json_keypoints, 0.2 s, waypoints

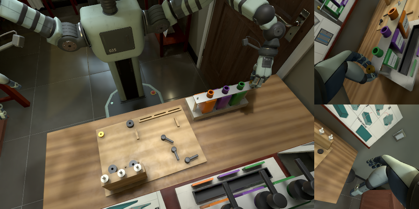R 473 -329 1139, 1 1 -100, 96 -29 1, 81, tips 13 -10 103, 18 89 104, 3 90 105, -11 90 102. L 491 507 934, -1 0 -100, -90 44 1, 25, tips 14 -19 104, 20 -57 105, 5 -58 105, -8 -34 52. Base. Camera 852 -2 1536, -52 12 -84, 28 96 -3
{"right": {"points": [471.8, -329.6, 1259.3, 424.6, -314.4, 1139.0, 521.0, -343.3, 1139.6], "thumb": [12.5, -10.3, 103.3], "index": [17.7, 89.0, 104.3], "middle": [3.3, 89.6, 105.3], "ring": [-10.5, 89.9, 102.2]}, "left": {"points": [491.9, 506.8, 1054.1, 470.6, 516.7, 934.3, 511.5, 496.8, 934.0], "thumb": [13.8, -19.2, 104.3], "index": [19.7, -57.0, 104.7], "middle": [4.8, -57.5, 104.7], "ring": [-8.1, -33.9, 51.6]}, "base": [0.0, 0.0, 0.000]}

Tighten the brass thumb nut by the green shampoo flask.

{"right": {"points": [474.6, -329.3, 1258.1, 427.3, -314.1, 1137.9, 523.7, -342.9, 1138.4]}, "left": {"points": [494.9, 506.4, 1053.2, 472.8, 496.1, 933.4, 514.6, 516.7, 933.0], "thumb": [12.4, -21.1, 104.4], "index": [19.7, -57.7, 104.8], "middle": [5.8, -58.8, 104.7], "ring": [-8.1, -33.9, 54.1]}, "base": [0.1, -0.2, 0.000]}
